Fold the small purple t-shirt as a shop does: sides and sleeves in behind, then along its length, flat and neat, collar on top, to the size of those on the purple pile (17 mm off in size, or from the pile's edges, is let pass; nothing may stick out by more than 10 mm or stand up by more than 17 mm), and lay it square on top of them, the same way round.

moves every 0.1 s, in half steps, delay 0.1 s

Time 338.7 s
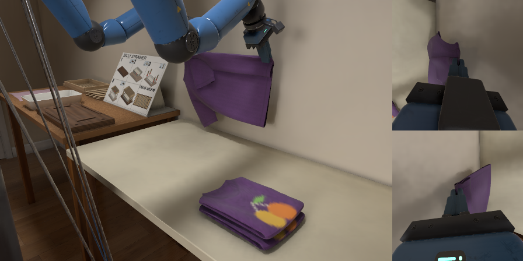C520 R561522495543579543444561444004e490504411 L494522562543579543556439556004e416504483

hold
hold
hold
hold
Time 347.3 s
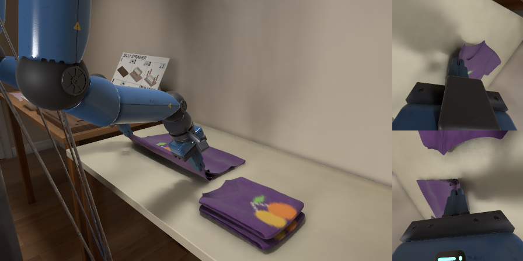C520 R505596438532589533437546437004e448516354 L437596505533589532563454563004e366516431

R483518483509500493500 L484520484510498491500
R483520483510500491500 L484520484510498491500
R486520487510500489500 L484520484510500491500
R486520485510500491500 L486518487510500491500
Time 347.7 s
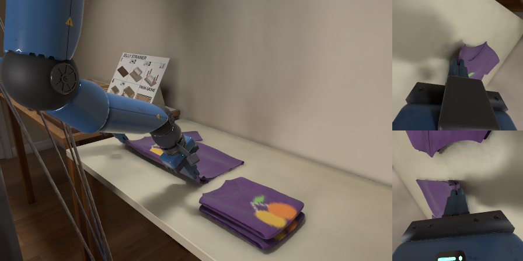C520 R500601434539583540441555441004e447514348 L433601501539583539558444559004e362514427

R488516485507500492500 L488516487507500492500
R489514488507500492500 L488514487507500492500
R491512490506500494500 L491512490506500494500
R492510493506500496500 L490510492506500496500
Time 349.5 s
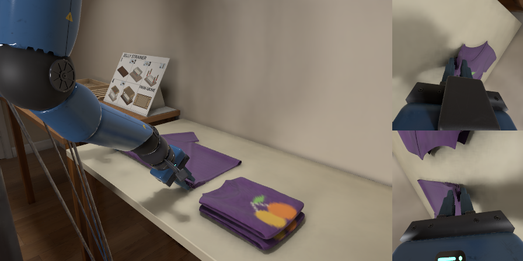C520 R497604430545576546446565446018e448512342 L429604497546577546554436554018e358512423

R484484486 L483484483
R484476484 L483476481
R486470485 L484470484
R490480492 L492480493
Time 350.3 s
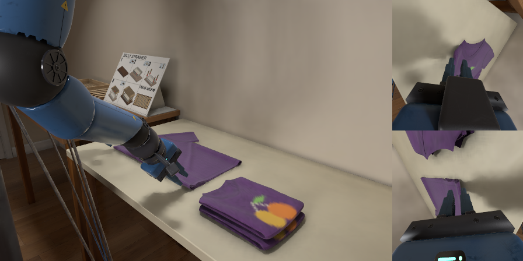C520 R492598425545576546446564446018e449509333 L424598492546577546554436554018e353508416

L500498500
R504490501497500503527 L503490503497500501527
R508476507491500507500 L510476508491500507500
R512468513488500511500 L515468512490500511500
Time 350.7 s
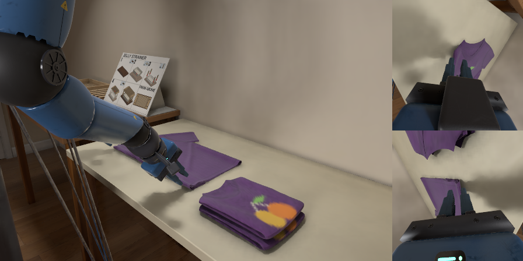C520 R492598425545577546446564446018e449509333 L424597492545577545554436554018e353508416

R516466516489500513500 L517466517489500513500
R517468519489500513500 L519470519487500512500
R519472519487500512500 L519472519487500512500
R522476521487500512500 L521474520487500512500
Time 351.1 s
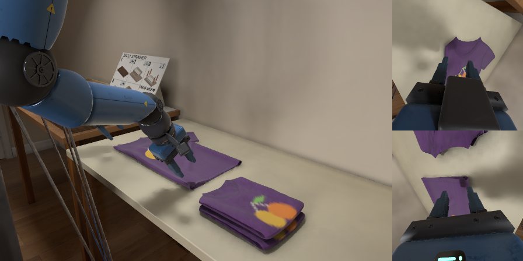C520 R495590429537585538440553440045e444510338 L428590495538585538560447560045e355510420

R524478523487500512500 L524478521487500512500
R525480526487500512500 L527482524487500512500
R529482527487500512500 L529482527487500512500
R530484530487500512500 L530482530487500512500
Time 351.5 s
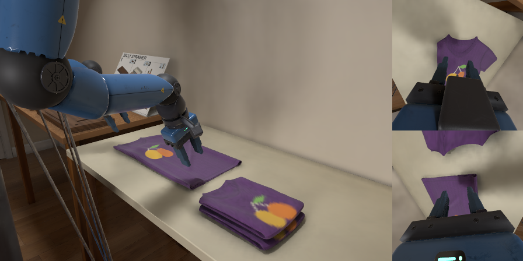C520 R500585434529591529436541435045e445514348 L433585500529591529564459565045e362514427

R531484532487500512500 L531484532487500512500
R535482533487500512500 L535484533487500512500
R537484534487500512500 L537484534487500512500
R538486537487500514500 L538486537487500514500
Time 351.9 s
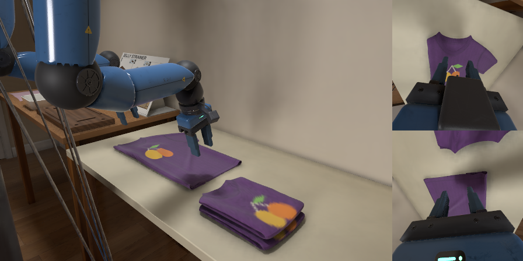C520 R508581441520596520433528432045e452518362 L440581507520596520567472568045e373518439

R541486540487500514500 L541486540487500514500
R542488542487500512500 L544488543487500512500
R544492543487500512500 L544490543487502512500
R547494546487500512500 L546492546487502514500
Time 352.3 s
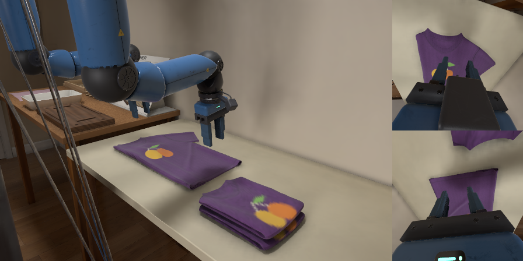C520 R516578450509599510430514429045e464518379 L450578516510599510570486570045e387518453

R549494549487500512500 L549496549487500514500
R538496537488500511500 L538496537490500509500
R517498517 L517496517
hold
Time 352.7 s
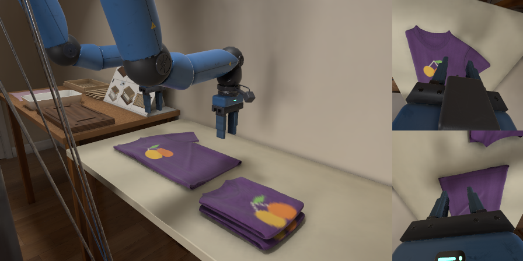C520 R526578459500600500430500429045e477514396 L459577526501600500571499571045e403514469

L497496497500498500500
R497496497
hold
R501508503 L502510501
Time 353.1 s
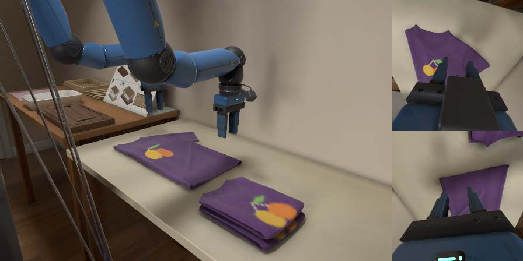C520 R527577459500600500430500429045e478513397 L460577526500600500570500571045e403513470

R501520503 L502522501
R497530501 L500530500
R496536501 L498536499
R496542501 L496542499
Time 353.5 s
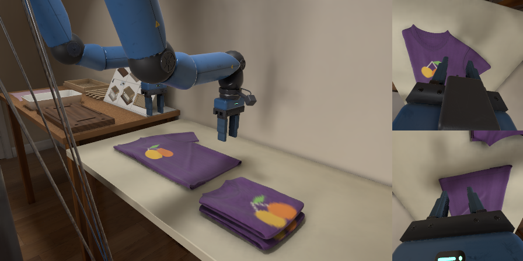C520 R527581460500600500430500429045e478513397 L460581526500600500570500571045e404513470

R497546501 L496546499500502500500
R497548501502502501500 L498548499
R497548503 L500550500
R497546503 L500548500
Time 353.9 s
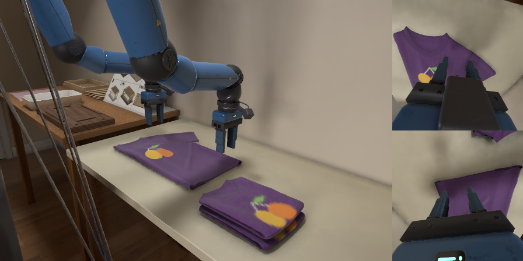C520 R526592460499600500429500429045e479513399 L459592526500600499571501570045e405512471

R497542501501500498500 L498544499
R497538501 L498538499
R497532501 L498532499
R497524501 L498524499
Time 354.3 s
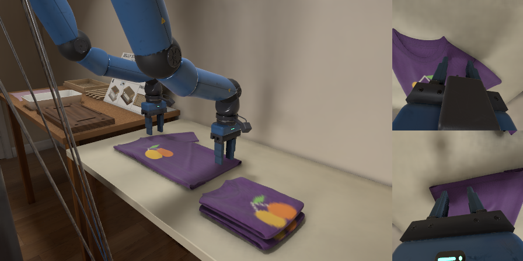C520 R525602461500600501429500430045e481511402 L459602526500600499571501570045e408511474

R498514499 L500514500
R500508500 L502508501
R500508500 L500508500
R500508500 L500508500
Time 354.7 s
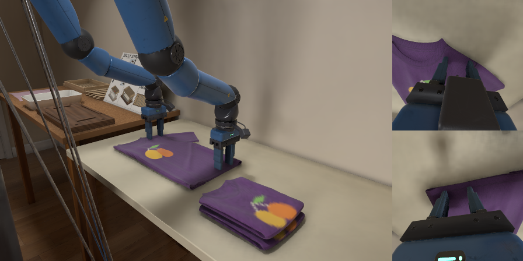C520 R525606461500600501429500429045e482510404 L459606526500600500571500570045e409510476

R500508500 L498508499
R500506500 L498506499
hold
L498506499500500500500
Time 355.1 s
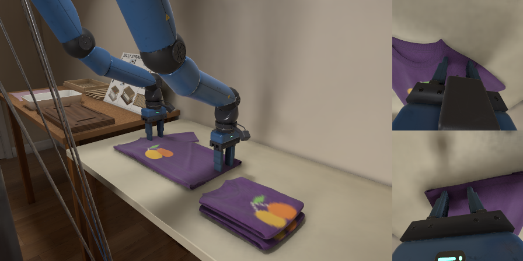C520 R525607461500600501429501430045e483509405 L459607526500600500571500570045e410509477

hold
hold
R500504500500500500497 L499506497500500500497
hold
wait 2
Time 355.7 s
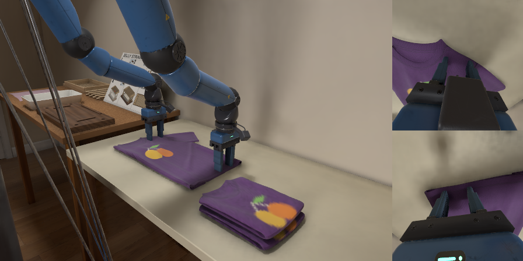C520 R525607461500600501429501429045e483509405 L459607526501600500571499570045e410509477

L500506500500500500497
R500502500500500500497
L498506499500500500497
R500504500500500500497
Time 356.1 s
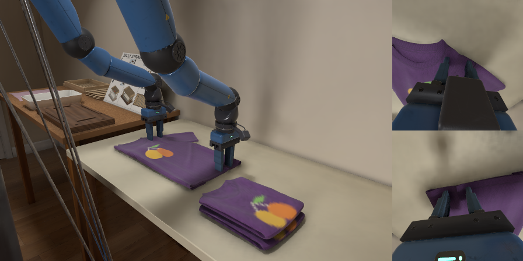C520 R525607461500600501429501429039e483509405 L459607526501600500571500570039e410509477

L498506499500500500497
R500502500500500500497
L498506499499500502497
R500504500499500502497
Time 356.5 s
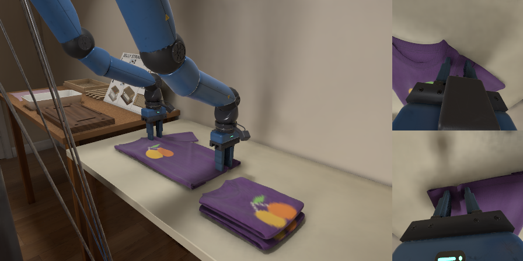C520 R525607461500600501429501430034e483509405 L459607526501600500571499570034e410509476

L500506500500500500497
R500504500500500500497
L498506499500500500497
R498504499498500499497
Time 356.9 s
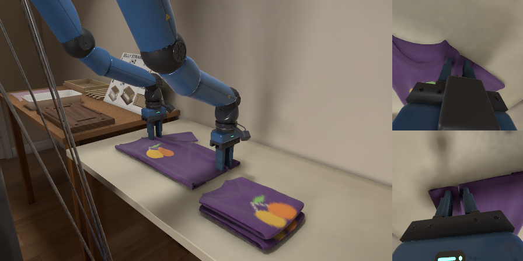C520 R525607461500600501429501430028e483509405 L459607526500600500571500570029e410509477

L499506497500500500497
R500504500500500500497
L498506499500500500497
R500502500499500502497
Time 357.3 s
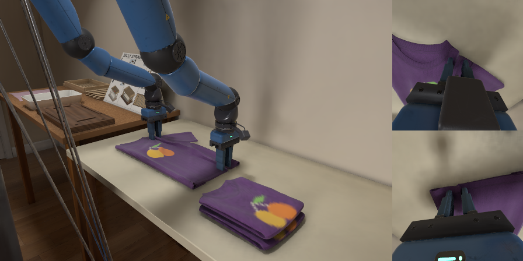C520 R525607461500600500429501430023e483509405 L459607526501600500571499570023e410509476

L498506499499500502497
R500504500500500500497
L498506499500500500497
R498502499500500500497
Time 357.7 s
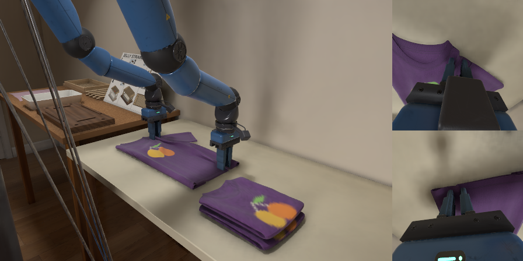C520 R525607461500600501429500430017e483509405 L459607526500600500571500570018e410509477

L499506497500500500497
R500504500500500500497
L498506499498500499497
R501504498500500500497
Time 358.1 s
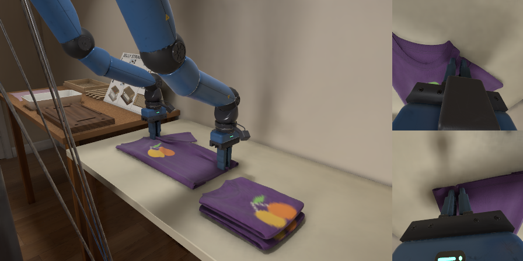C520 R525607461500600501429501429012e483509405 L459607526500600501571499570014e410509476

L498506499499500502497
R498504499499500502497
hold
hold
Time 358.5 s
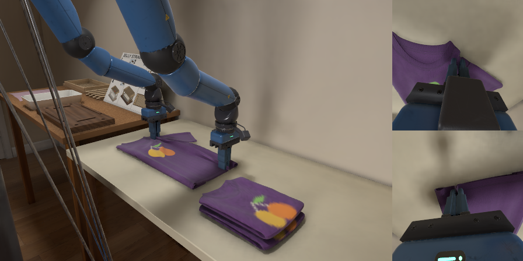C520 R525607461500600501429501429005e483509405 L459607526500600500571500570009e410509477

L499506497500500500497
hold
hold
hold
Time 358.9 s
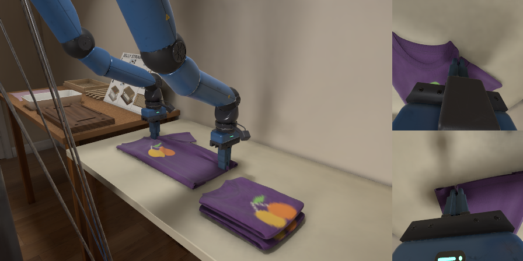C520 R525607461500600501429501429005e483509405 L459607526500600500571499570004e410509477

hold
R499502497498500499497 L498504499500500500497
R499498497 L498500499
R497490497 L495492496
R494480492500500500504 L492482493499500502504
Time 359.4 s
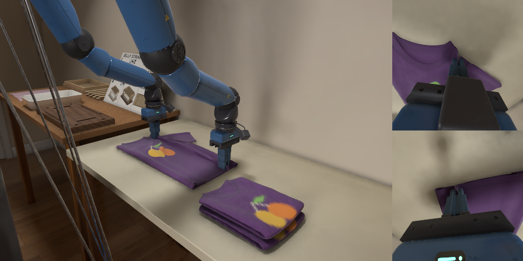C520 R525607461500600500429500429005e483510405 L459607526501600500571499570003e409510476

R493474489 L490474492
R491472488500500500504 L489472490500500500500
R489472490 L489472490
R487472489 L489472490
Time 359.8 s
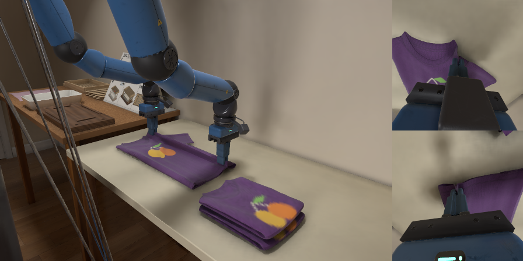C520 R523601459500600500429501429004e479512399 L457601524500600500571500570004e405512472

R488472487 L487470489
R486470487 L486470487
R484468484 L484470484
R484468484 L483468483
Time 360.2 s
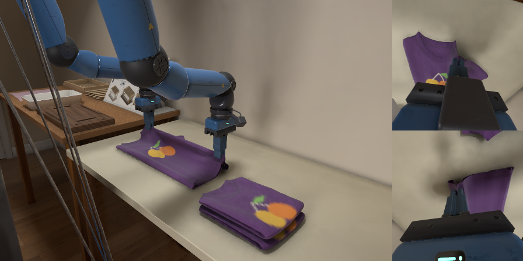C520 R521595456500600500429501429004e475515394 L454595522500600500571500570004e400515467

R483468481 L483466483
R481468481 L481468481
R481468483 L481468481
R481468483 L481470483
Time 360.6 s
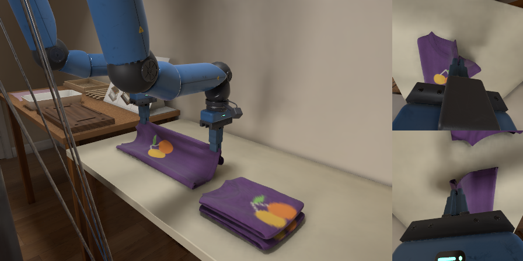C520 R516587452500600500429501429004e470517388 L450587517500600500571500570004e395517461

R481470481 L481470481
R480470478 L479468480
R478470478 L478468479
R476468477 L476470477
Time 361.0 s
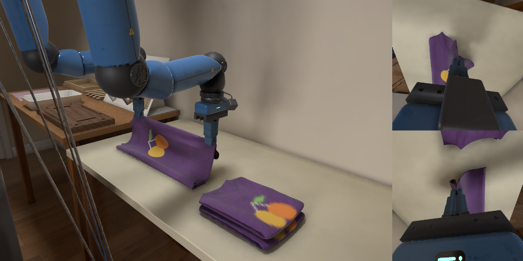C520 R512580447500600500429501429004e466518382 L445580513500600500571500570004e390518456

R476470477 L476472477
R476474477 L476472477
R476474477 L476474477
R474476476 L474476476
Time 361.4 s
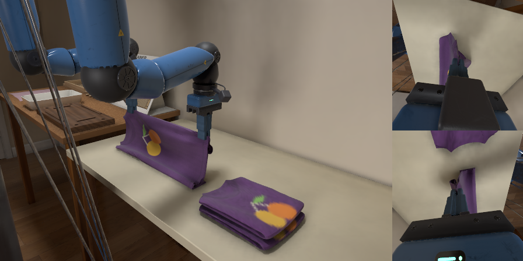C520 R507573442500600500429501429004e462519377 L440573508500600500571500571004e385519451

R475478474 L473478474
R475478474 L475478474
R473480474 L475480474
R475484474 L475484474
